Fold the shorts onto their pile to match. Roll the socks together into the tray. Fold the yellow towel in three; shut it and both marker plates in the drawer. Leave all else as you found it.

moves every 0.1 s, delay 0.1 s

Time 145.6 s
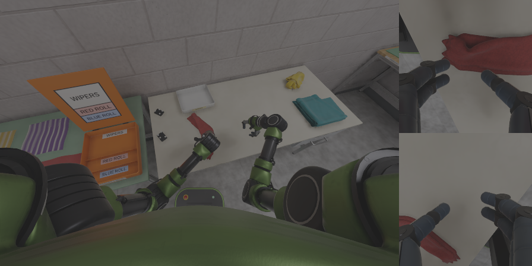C561 R579690357497599513571512430042t500470645i512529647m488529647e560653259 L513697332500600500507500600043t500530646i512471647m488471646e452653253 E500562

R499525499e500525500 L499526499e500525500
R499527499e500526500 L499527500e500526500
R499524499e500525500 L499525500e501525501
R499517499e501522501 L499518499e501522501
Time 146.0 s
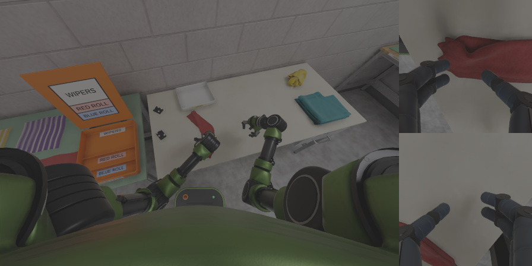C561 R579690357497599513571512430042t500470645i512529647m488529647e560653259 L513698332500600500507500600043t500530646i512471647m488471646e452653253 E500562

L500508499
hold
hold
R500500499
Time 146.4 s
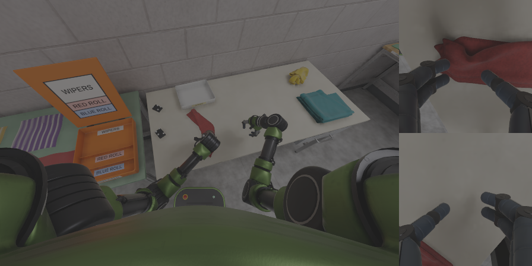C561 R579689357497599513571512430042t500470645i512529647m488529647e560653259 L513697332500600500507500600043t500530646i512471647m488471646e452653253 E500562

L499500499
hold
L499502499
L500509499
L500515500
L501519500
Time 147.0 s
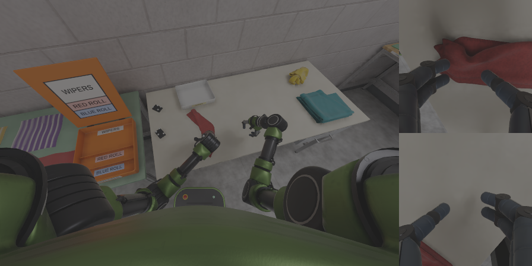C561 R579689357497599513571512430042t500470645i512529647m488529647e561652259 L514699332500600500507500600043t500530646i512471647m488471646e452653253 E500562

L501516500
L500510500
L500504499501500500500
hold
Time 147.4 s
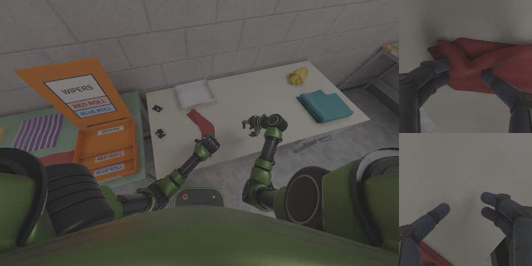C561 R579689357497599513571512430042t500470645i512529647m488529647e561652259 L514704332500600500507500600043t500530646i512471647m488471646e452653253 E500562

hold
hold
hold
L499501500
hold
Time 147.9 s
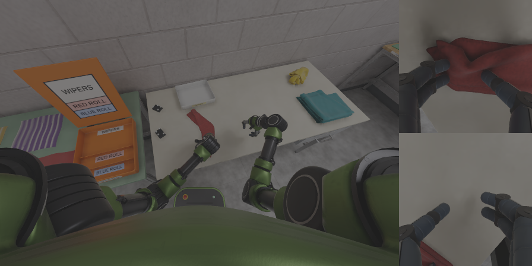C561 R579689357497599513571512430042t500470645i512529647m488529647e561652259 L514704332500600500507500600043t500530646i512471647m488471646e452653253 E500562

L499501499
L499501499
hold
L499502499
hold
Lm500501501
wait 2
Lt500495500i500505500m500505500
L500501501m500506500
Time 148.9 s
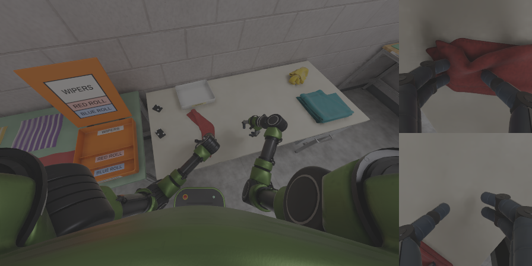C561 R579689357497599513571512430042t500470645i512529647m488529647e561652260 L514704332500600500507500600041t500529645i512472647m488472647e452653253 E500562

L500502502t500495500i500505500
L499502502t500495500i500505500m500506500
L499501502t500495500i500505500m500505500
L499502502t500495500i500505500m500505500
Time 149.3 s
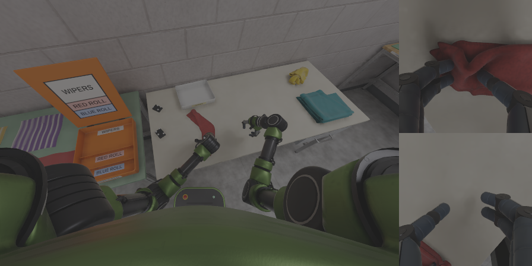C561 R579689357497599513571512430042t500470645i512529647m488529647e561653260 L514704333500600500507500600028t500523645i512478646m488479647e452653254 E500562

L500502502t500495500i500505500m500505500
L500502502t500495500i500504500m500505500
L500501502t500495500i500504500m500505500
L499501502t500495500i500504500m500505500
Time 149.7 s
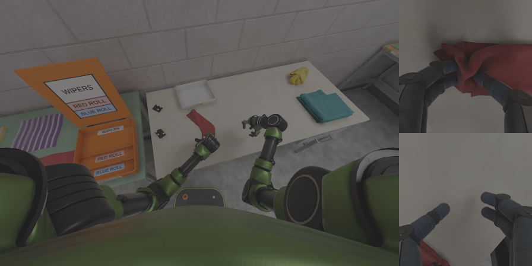C561 R579689357497599513571512430042t500470645i512529647m488529647e561653260 L514704334500600500507500600017t500517645i512483646m488484647e453653254 E500562

L499502502t500495500i500504500m500505500
L500502503t500495500i500504500m500505500
Lt500496500i500504500m500505500
L500501501t500496500i500504500m500505500
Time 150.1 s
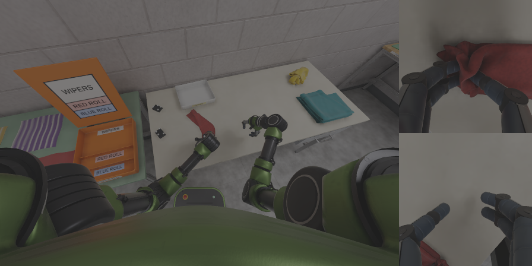C561 R579689357497599513571512430042t500470645i512529647m488529647e561653260 L514704336500600501507499600007t500512645i512487646m488489647e453653255 E500562

Lt500496500i500505500m500505500
L499502499t500495500i500505500m500505500
Lt500495500i500505500m500506500
Lt500499500i500506500m500506500
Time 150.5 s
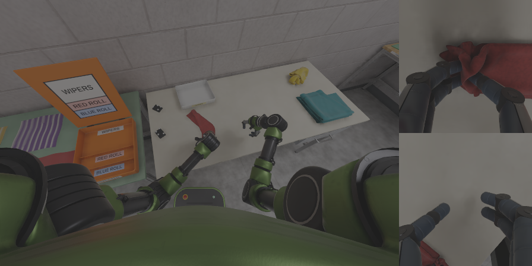C561 R579689357497599513571512430042t500470645i512529647m488529647e561652260 L514704336500600501507499600002t500510647i512490647m488493648e453653255 E500562

Lt500500499i500507499m500507499
Li500508499m500502499
Li500508499
Lt500495498i500504498m500505498
Lt500483492i500513493m500515493
Lt500472484i500521488m500523488
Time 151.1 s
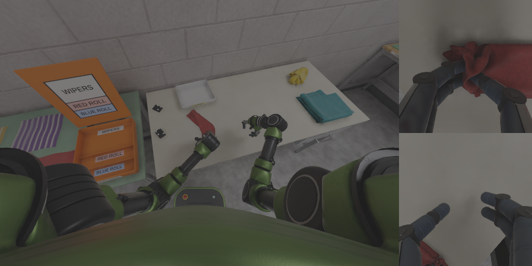C561 R579689357497599513571512430042t500470645i512529647m488529647e561653260 L514704336500600501507499600001t500512646i512494647m488495647e453653255 E500562

Lt500467479i500526485m500527484
hold
hold
hold
hold
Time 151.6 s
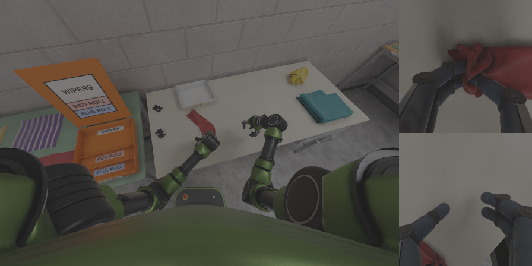C561 R579689357497599513571512430042t500470645i512529647m488529647e561653260 L514704336500600501507499600000t500510645i512496646m488497646e453653255 E500562

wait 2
R499499499
R498499498 L499501498 B501499500
R498499497 L498501497 B502498501
R497500495 L497502496 B503497501
R497500494 L496502495 B504496502
R495500492500501500500 L495501493500501500500 B505494502
